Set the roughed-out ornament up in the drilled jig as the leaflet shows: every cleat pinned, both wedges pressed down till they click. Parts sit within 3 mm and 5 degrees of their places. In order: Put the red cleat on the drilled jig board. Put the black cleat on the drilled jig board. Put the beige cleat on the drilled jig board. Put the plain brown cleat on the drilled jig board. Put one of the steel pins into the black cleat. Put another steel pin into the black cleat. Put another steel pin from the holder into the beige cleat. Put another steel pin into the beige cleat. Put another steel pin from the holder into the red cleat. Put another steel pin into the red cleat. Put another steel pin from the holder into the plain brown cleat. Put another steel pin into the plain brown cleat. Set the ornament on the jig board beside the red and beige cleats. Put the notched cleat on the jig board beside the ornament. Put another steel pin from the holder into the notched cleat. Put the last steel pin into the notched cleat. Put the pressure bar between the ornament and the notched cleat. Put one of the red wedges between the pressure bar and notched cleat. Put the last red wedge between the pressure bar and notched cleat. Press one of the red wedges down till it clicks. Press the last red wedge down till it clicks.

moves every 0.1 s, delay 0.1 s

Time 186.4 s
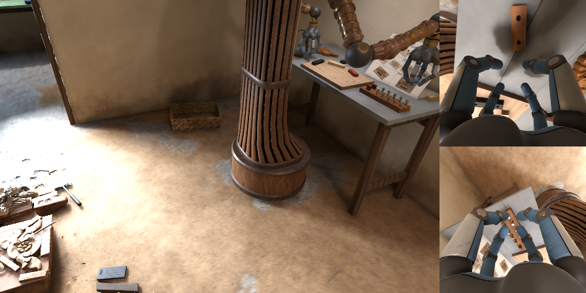C535 R743651604500600500435500576032t500474679i526500679m500526679r474500679e648608572 L668687830501600500494500600065t500542678i542500679m500457679r457500679e578590875

L472507532500497501500
L480508524
L488508515500499500500
L494505507
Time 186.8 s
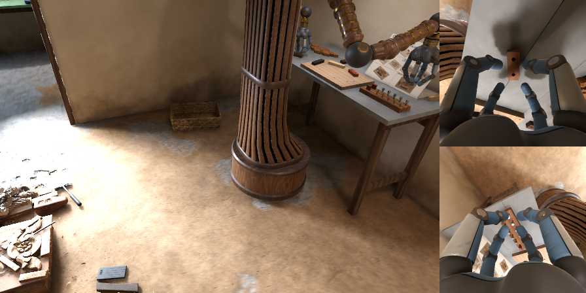C535 R743651604500600500435500576032t500474679i526500679m500526679r474500679e648608572 L657690844500600499490501599065t500542678i543500679m500457679r457500679e564584875

hold
hold
hold
hold
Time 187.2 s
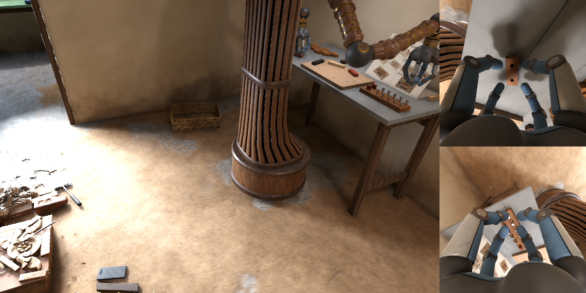C535 R743651604499600500435500576032t500474679i526500679m500526679r474500679e648608572 L656692846500600499489501599065t500542678i543500679m500457679r457500679e562584874

hold
L499500499
hold
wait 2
L500505499t500496500i496500500m500505500r505500500
